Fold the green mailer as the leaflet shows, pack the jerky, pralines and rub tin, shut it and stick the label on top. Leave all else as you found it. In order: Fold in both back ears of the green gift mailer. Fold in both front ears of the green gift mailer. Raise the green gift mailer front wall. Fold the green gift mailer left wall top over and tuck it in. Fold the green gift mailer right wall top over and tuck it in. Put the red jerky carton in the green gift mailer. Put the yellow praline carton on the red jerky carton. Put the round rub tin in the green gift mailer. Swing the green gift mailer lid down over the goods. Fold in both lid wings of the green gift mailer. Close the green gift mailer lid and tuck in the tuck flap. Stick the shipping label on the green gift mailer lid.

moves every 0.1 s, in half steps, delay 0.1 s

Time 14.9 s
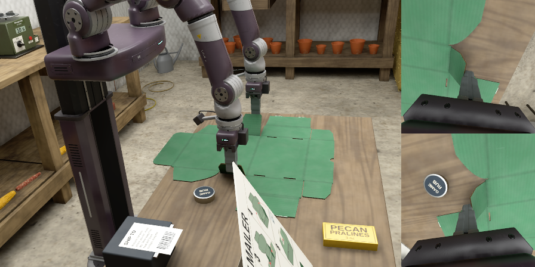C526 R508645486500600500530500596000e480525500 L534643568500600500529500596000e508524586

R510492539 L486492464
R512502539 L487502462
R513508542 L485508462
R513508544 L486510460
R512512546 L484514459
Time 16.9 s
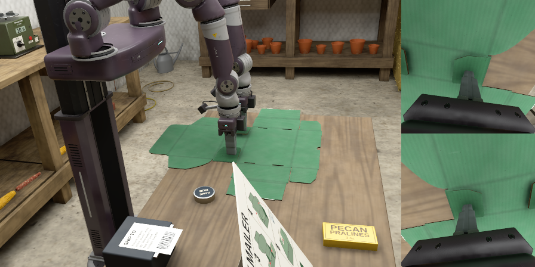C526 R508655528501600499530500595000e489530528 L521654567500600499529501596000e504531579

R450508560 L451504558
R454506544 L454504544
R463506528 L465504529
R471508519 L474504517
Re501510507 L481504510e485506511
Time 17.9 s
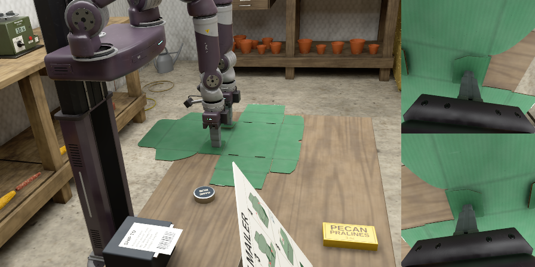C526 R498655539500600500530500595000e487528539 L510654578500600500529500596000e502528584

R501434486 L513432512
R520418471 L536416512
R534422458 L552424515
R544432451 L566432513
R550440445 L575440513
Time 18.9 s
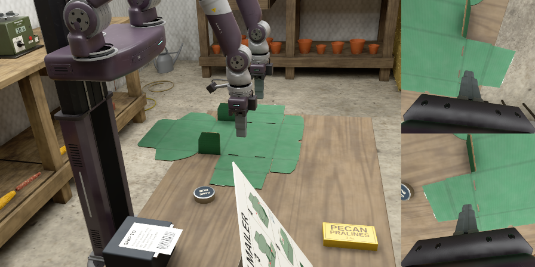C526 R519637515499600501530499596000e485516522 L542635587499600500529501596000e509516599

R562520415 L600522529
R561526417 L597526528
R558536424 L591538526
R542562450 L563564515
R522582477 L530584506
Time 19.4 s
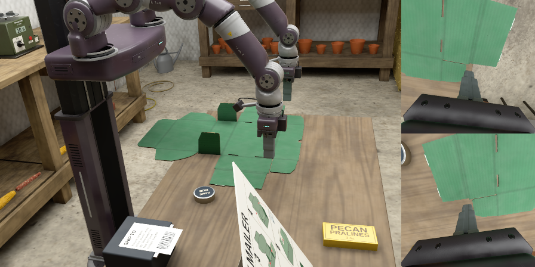C526 R536644495499600501529499596000e489534511 L567643594499600500529500596000e519534606

R505570493 L508570501
R498542499 L499542502
R497522501 L497522501
R499514502 L496516500
R499510502
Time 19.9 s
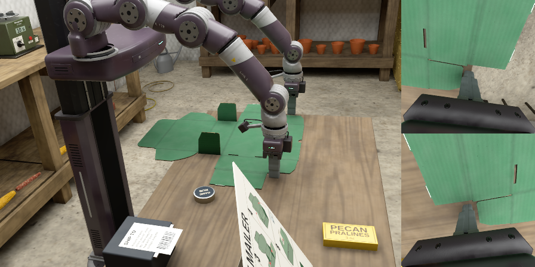C526 R537658493500600501529499596000e489551509 L570656594499600500529500596000e520552607

L498506499
hold
hold
R501502503 L496502494499502502500
R502498505497502501500 L493500491
R503498510 L491500486
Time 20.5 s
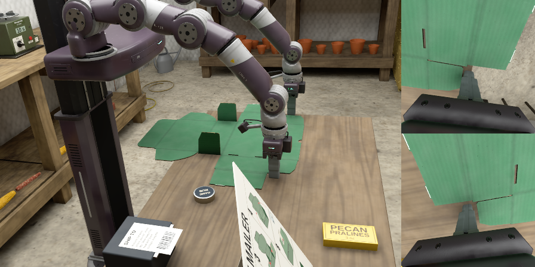C526 R537658493500600501529499596000e489553509 L569656594500600500530500596000e519553607

R501498513 L491500486
L492500488
R498500506
hold
hold
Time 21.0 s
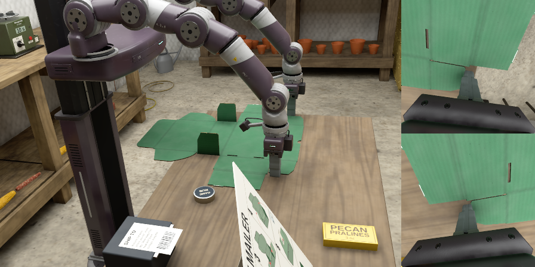C526 R538658495499600499530501595000e490552511 L569656592500600500530500595000e519552606

R499492504 L494494498
R498486506 L495486496
R500476506 L495476496
R501472509 L494472493
R502468512 L493468491
R501468513 L492468488
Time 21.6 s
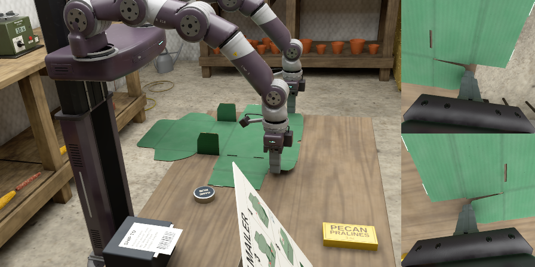C526 R538654495499600499530501595000e490548511 L569653591500600500530500595000e519548605

R502468516 L493470486
R502472516 L493474484
R501484513 L494482487
hold
hold
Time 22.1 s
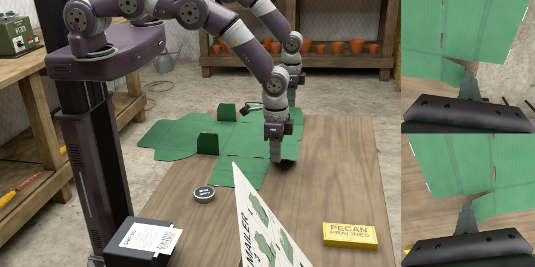C526 R539647498499600499530501595000e490541513 L568646589499600500530500595000e519542604

R499500504
L498500499
R496502494 L500504506
R493508486 L502510516
R492528482 L504528521
R492546482 L503544519
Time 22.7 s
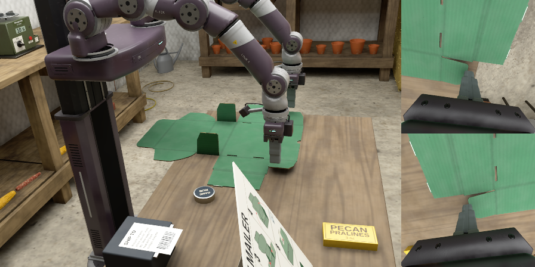C526 R538648496499600499530501595000e490542512 L568647590499600500530500595000e519543605

R495544491 L500544511
R498528499 L497528501
R500514506 L496512494
R499504508 L494504493
R499490508 L496490494
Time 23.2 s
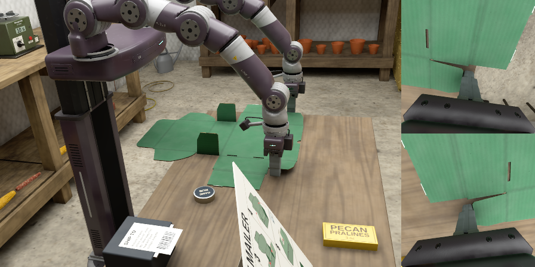C526 R538657494499600500530501595000e490551511 L569656592499600500530501595000e519551606

R501478509 L496478494
R502472512 L495470491
R501468513 L492470488
R501466518 L491468484
R504466521 L491466479
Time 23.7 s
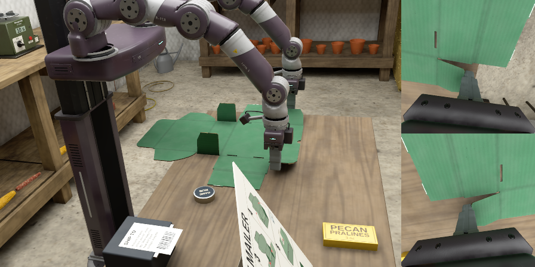C526 R538652496500600499530501595000e490546512 L568651590499600500530500595000e519546605

R507466526 L489466474
R507468531 L488468471
R508474533 L487474469
R509480536 L486478466
R511490537 L486490464
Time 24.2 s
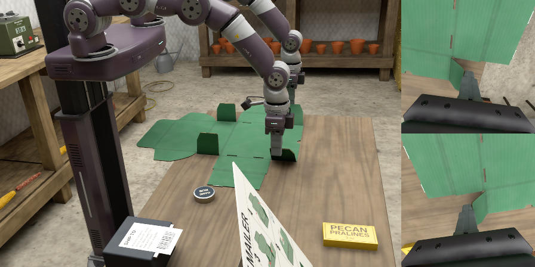C526 R540645503499600499530501595000e491539516 L566643583499600500530500595000e518539601

R510502539 L485502462
R511510541 L486510460
R513510544 L484510459
R513512544 L484512459
R513518544501500498500 L483518457
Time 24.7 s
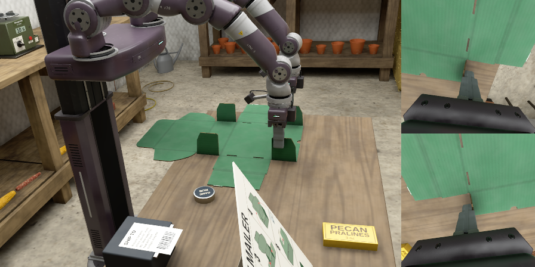C526 R544645514499600499530501595000e493540523 L563644573499600500530500595000e515540594

R511526537 L484526464
R508532533 L487532467
R506532524 L490534477
R504532517 L491532484
R503524510 L494524493
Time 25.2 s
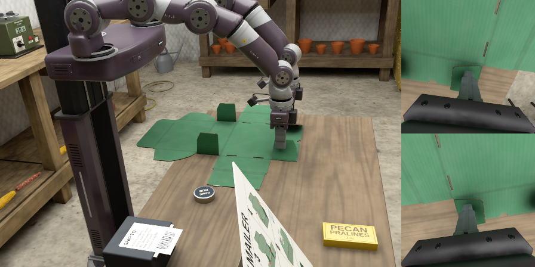C526 R546652523499600500530501595000e494549528 L560651564499600500530500595000e513549589

R499516504 L496514499
R497506501 L497506501
hold
hold
hold
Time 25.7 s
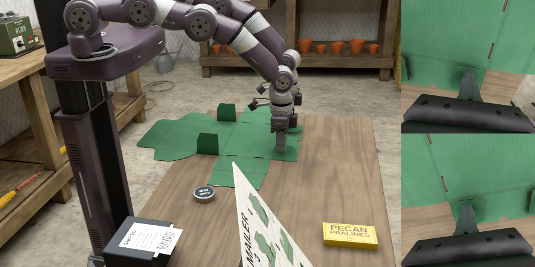C526 R547655524500600500530500595000e494553529 L560654563499600500530501595000e512553589

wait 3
R489468496 L494468510
R476432490 L487432521
R459414490 L476414533
R437420492 L459420544
R426428490 L448428550
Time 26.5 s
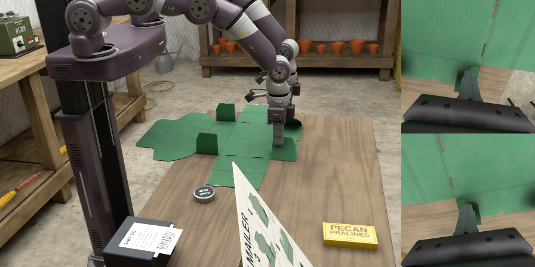C526 R543645522500600500530500595000e493538528 L558644566500600499530501595000e513538590

R426438492499494502540 L448438544502506501540
R426462503501464503540 L461460501502534501540
R425484515501434503540 L473482455502566501540
R423496521499416502540 L477496428502584501540
R425498521499414502540 L478498426500586500539
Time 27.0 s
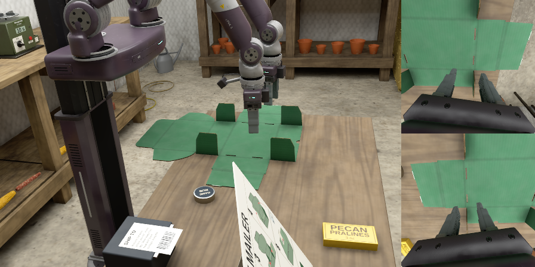C526 R525633522501600500506500600040e486517527 L547632569500600500552500585055e508521590

R424498523499414502525 L478496426499586502500
R423496525501414503500 L476498426499588502500
R423496525501412503500 L476502426498588499500
R426498522500414500500 L478508431498584499500
R436498520500424500500 L483516446498574499500
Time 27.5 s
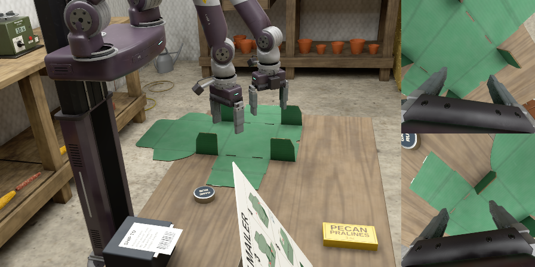C526 R506633527500600500434500575093e481509530 L542632549499600501597500523094e503526579

R446498517499438502500 L489526463498562499500
R460498514499454502500 L494530483498546499500
R471498512500468500500 L498526495500532500500
R483498506500482500500 L499514502500518500500
hold
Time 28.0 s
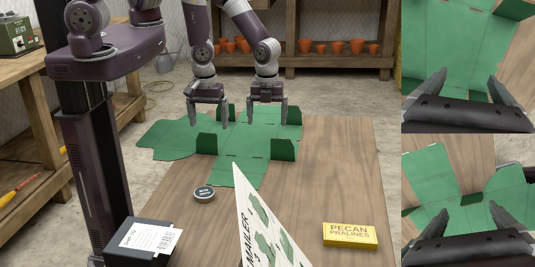C526 R493633531501600500405501533093e477506532 L539638540499600501596501473094e501534574

hold
R499500502
R499504502 L499502502
R497530501 L499524504
R496558499501502503500 L498550506498500499500
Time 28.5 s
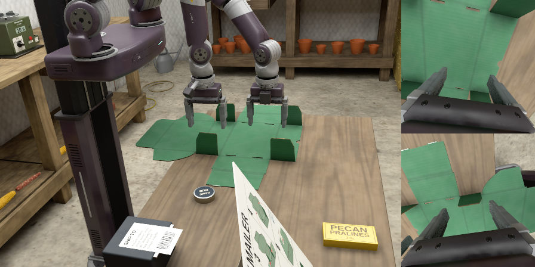C526 R492633531501600500405501530093e478506532 L540639540500600501595501470094e501535574

R493574495 L498564506
R495570496 L499560504498498499500
R494542498 L497546501
Re527514496 L497532501
R497498503 L497524501
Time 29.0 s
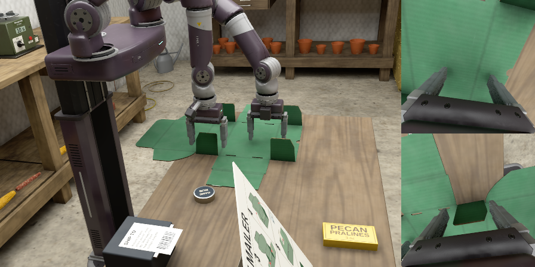C526 R491649530499600500405499531093e484521530 L539653541499600500596501470094e502548574

Re525498497 L497520503
Re525500497 L497516503
Re525498497
Re524496494
Re525498497
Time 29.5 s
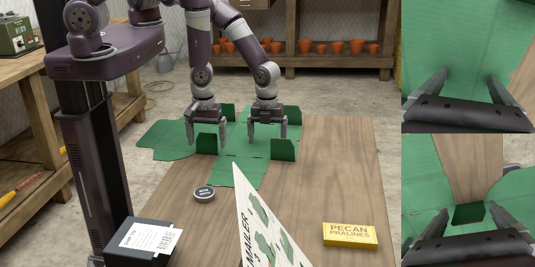C526 R491649530500600500405500531093e484521530 L540655541500600500596500471093e502551574

Re525496497
Re523496496
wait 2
R510498496 L497520503
R518498492 L497524503
R521488491
R520478493
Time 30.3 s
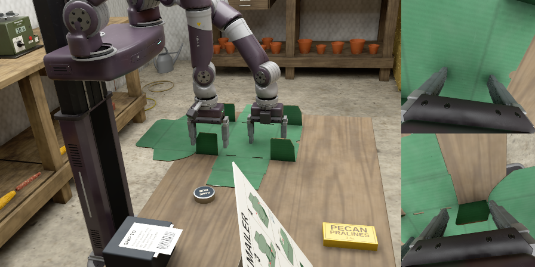C526 R493648529500600500405500531094e484521530 L540655541500600500596500471093e502552574

R525470491
R530468489
R538468487
R545472486
R550476483
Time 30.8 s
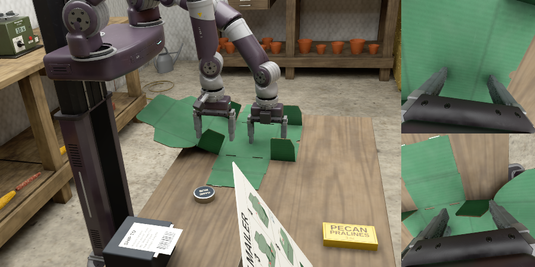C526 R499641527498600500405498531094e483516529 L540655541500600500596500471093e502552574

R552484482
R554492483
R555500481
R558508480
R558516478
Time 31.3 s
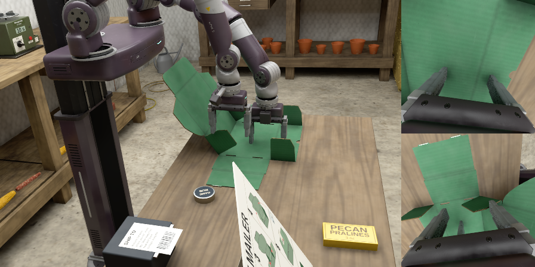C526 R510637524497600501405497530094e484515527 L540655541500600500596500471093e502552574

R556524479
R548528483
R530524489
R508514497
R483500504
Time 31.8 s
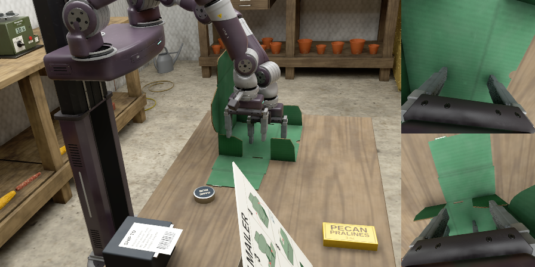C526 R521640521497600502405497530094e488522525 L540655541500600500596500471093e502552574

R459492511 L497520503
R443490518 L497500503
R438498520e478476513 L497474503500498500460
R437506522e477488514 L499438504500488500460
R438510516e484494509 L500412504499472497467e502452501
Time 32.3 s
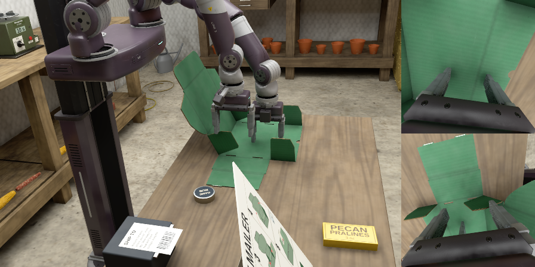C526 R510637524498600501405498531094e484515526 L540652541500600500596500472062e502549574

R445494487 L508416523500442500500
R454474454 L518428542500414500500
R458462433 L529448561500400500500
R456464426 L536462571502396501500
R450472426 L538470578502394501500
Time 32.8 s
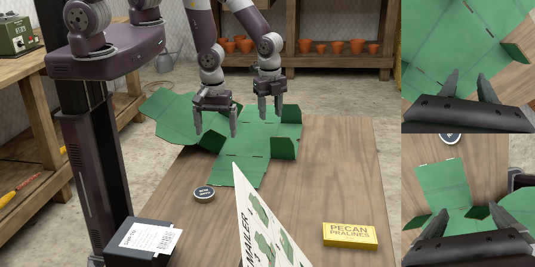C526 R498632514500600501405500531093e477508521 L544635550501600500593499536044e502532580

R445482426 L540472577500398500500
R444484426 L548480573500400500500
R441486427 L556492565502410501500
R441484427 L554516554502444501500
R445486433 L544540541500480500500
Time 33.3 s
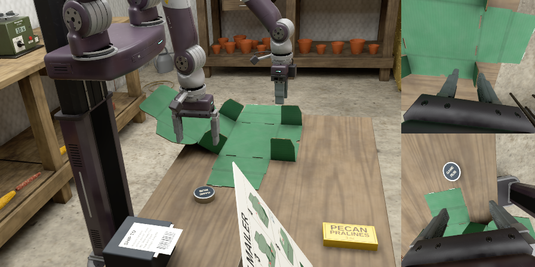C526 R484628495500600501405500531093e467503506 L557630568500600500533500594044e509528592

R464490455 L525554523
L508556507
L499548502
Re503502503 L499534502501502498460e514518493
L499516502501500498460
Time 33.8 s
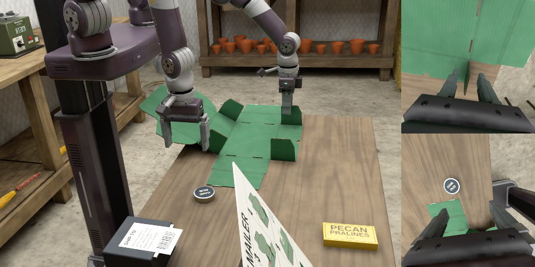C526 R479626487500600500405500531093e462501500 L561643572500600500529500596044e513541595

L497506503500500500460
L497500501498500499488
hold
hold
hold
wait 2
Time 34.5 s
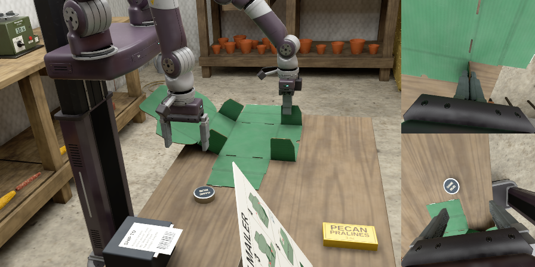C526 R479626487500600500405500531093e462501500 L562645572500600500530500596007e515541594

R497498501
hold
hold
R497500501
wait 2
L496500488500514500500
L496500473500530500500
L488500454501546498500
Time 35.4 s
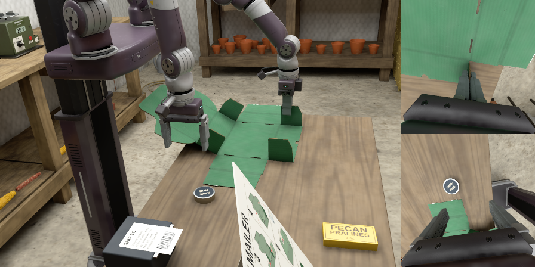C526 R479626487500600500405500531093e462501500 L561645571500600500536500593007e514541593

L479500440500558500500
L470500430498564499500
L458500427498566499500
L450500426498566499500
L444500426498566499500
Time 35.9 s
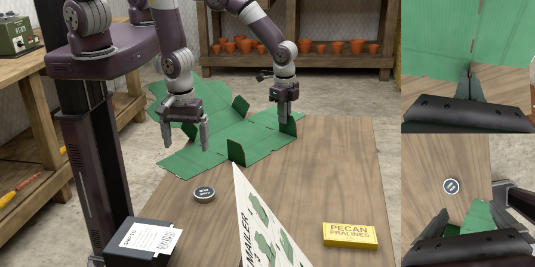C526 R479626487500600500405500531093e462501500 L555645554501600501579499561007e510544584

L437500425497566501500
L432498428499564502500
L429498430499564502500
L430500433498564499500
L432500438498564499500
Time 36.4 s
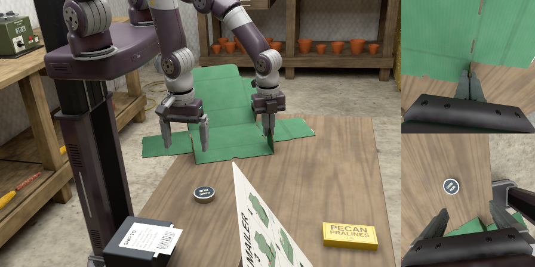C526 R479626487500600500405500531093e462501500 L538645534501600500600499505007e501543573

L432500443499566502500
L435498448499564502500
L436498455499564502500
L439498463499564502500
L442500472499566502500
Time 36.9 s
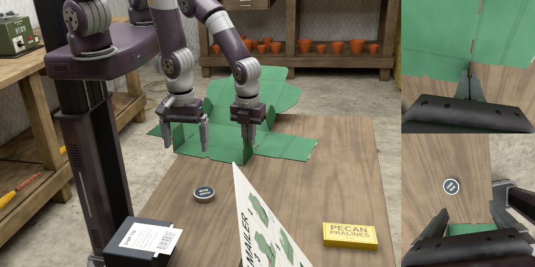C526 R479626487500600500405500531093e462501500 L521645519500600500585500448007e490543564

L443500481497566501500
L443500492497564501500
L443498503499564502500
L445498513500564500500
L449498525500564500500
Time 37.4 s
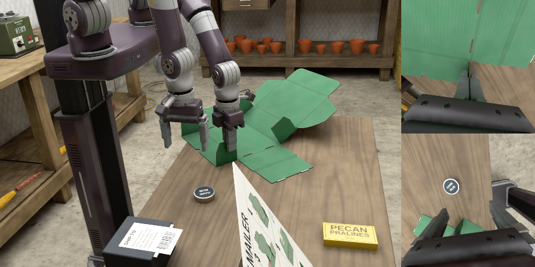C526 R479626487500600500405500531093e462501500 L507645516500600500540500408007e483539559

L454498535499564502500
R499496504 L459498544501564503500
L465498549502564501500
L478498545500552500500
L485498537499536502529
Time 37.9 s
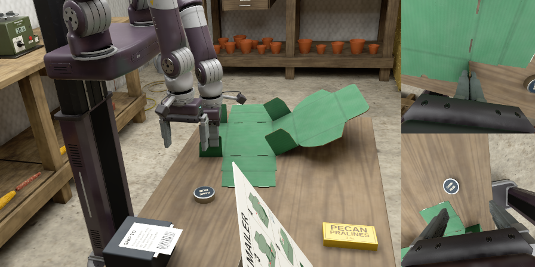C526 R479626487500600500405500531093e462501500 L496645525500600500482500402007e478530560

L493498523501518503500
L499498508502506501500
hold
hold
hold
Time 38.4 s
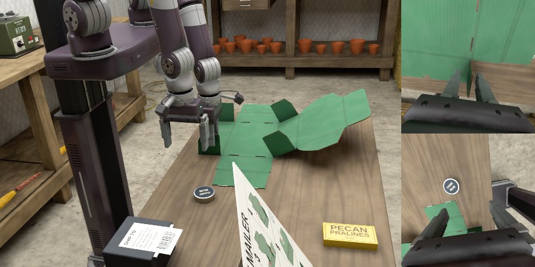C526 R479626487500600500405500531093e462501500 L495645529499600500470500405036e478528561

L499470504
L499440504
L499424502
L500432506500494500540
L505458530500466500540
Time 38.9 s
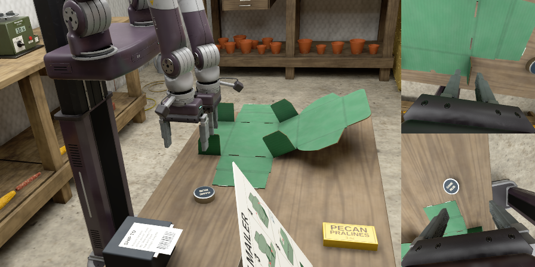C526 R479626487500600500405500531093e462501500 L495633529500600500471499404036e477520563

R504500506 L512484556500434500540
R530502532 L514500572500418500520
R559506558 L515500575502412501500
R573508570 L517500576502414501500
R575508571 L516500573501414498500
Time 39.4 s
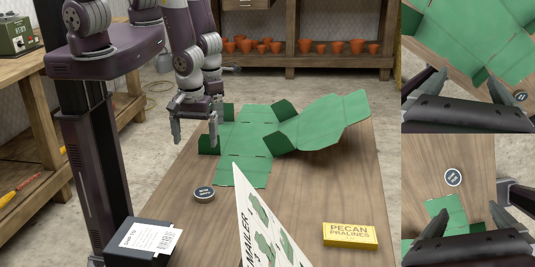C526 R486627495499600500405499531093e466502505 L498630544500600499533499406094e480511570

R574508573 L514500572501414498500
R574508573 L513500570502416501500
R574508573 L511500563502426501500
R577508572499500497500 L511500554502438501500
R577508572 L507500542500454500500
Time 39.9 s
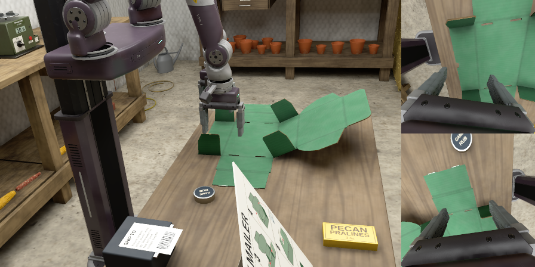C526 R505630513499600500405499531093e477507519 L502631561500600500587500451094e486508578

R572508572 L506500528501468498500
R563506562 L500500515503482499500
R555504552
R540504540 L497498501
R529502529
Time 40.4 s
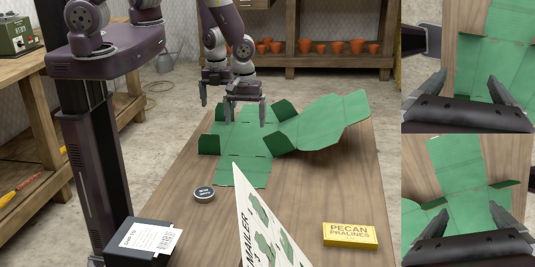C526 R522632529499600499405500531093e484514531 L503631566500600500596500471094e488507581

R515500517
R504498506
hold
hold
hold
